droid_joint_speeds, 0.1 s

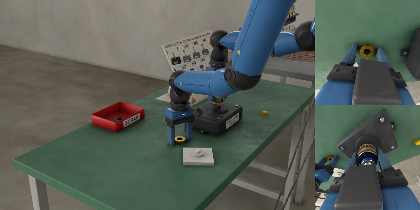R joints -24 30 58 0 -88 24, 561 1 118, 0 0 -100, 1 -100 0, 57. L joints 0 14 63 0 -77 0, 506 216 13, 0 0 -100, 0 -100 0, 62. Torso joints 842. Base. Camera -528 917 650, 80 -47 -37, -51 -86 -1

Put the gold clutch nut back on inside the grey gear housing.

[0.00, 0.02, -0.06, 0.00, 0.04, 0.00, 0.49, 0.00, 0.01, -0.02, 0.00, 0.01, 0.00, 0.35, 0.000, 0.000, 0.000, 0.00]
